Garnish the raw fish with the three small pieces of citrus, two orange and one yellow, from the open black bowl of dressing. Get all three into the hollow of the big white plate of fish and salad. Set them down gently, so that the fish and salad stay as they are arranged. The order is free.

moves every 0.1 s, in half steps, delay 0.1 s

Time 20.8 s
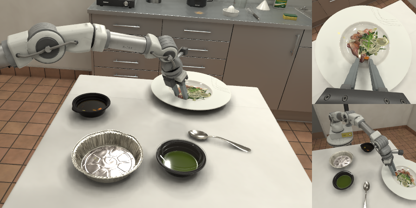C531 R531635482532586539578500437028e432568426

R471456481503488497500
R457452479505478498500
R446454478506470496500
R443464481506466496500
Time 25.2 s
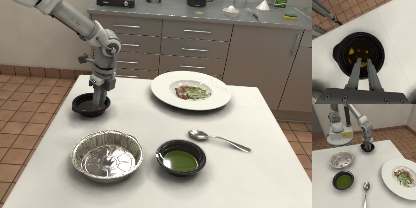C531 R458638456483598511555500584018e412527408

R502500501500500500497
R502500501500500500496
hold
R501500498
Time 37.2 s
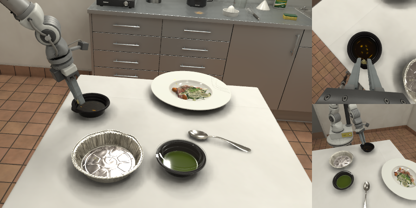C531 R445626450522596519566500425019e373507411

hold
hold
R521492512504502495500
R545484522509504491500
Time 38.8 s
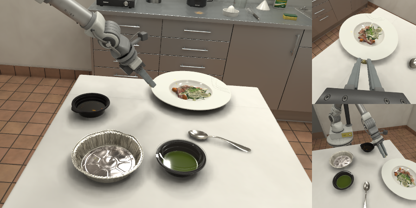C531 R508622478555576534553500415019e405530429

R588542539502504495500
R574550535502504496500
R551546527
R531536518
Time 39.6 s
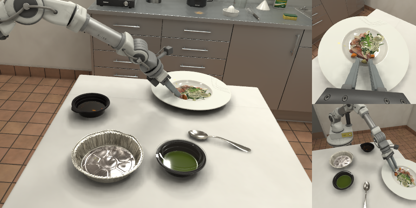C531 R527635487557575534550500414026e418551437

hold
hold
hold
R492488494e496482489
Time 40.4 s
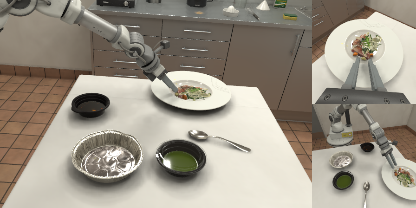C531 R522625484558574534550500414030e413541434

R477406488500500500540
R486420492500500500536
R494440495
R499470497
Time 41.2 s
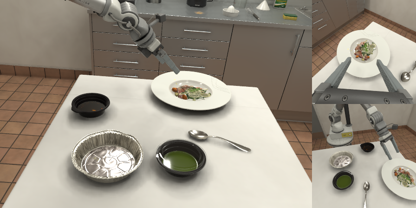C531 R518606482558574534550500414080e405532432

hold
hold
hold
hold
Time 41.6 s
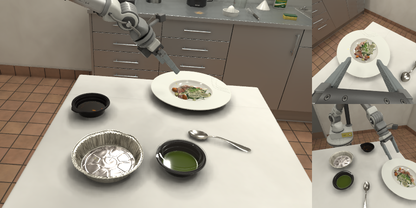C531 R518606482558574534550500414080e405532432

hold
hold
hold
hold
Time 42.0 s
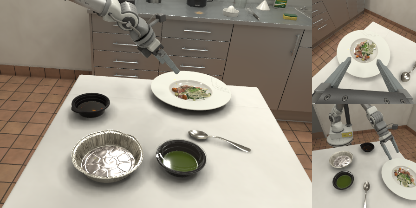C531 R518606482558574534550500414080e405532432

hold
hold
hold
hold
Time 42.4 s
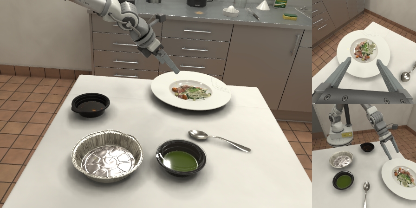C531 R518606482558574534550500414080e405532432

hold
hold
hold
hold
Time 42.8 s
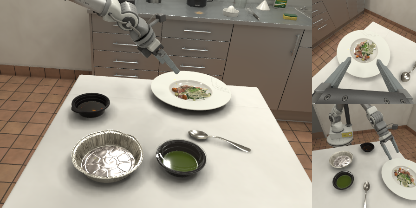C531 R518606482558574534550500414080e405532432

done
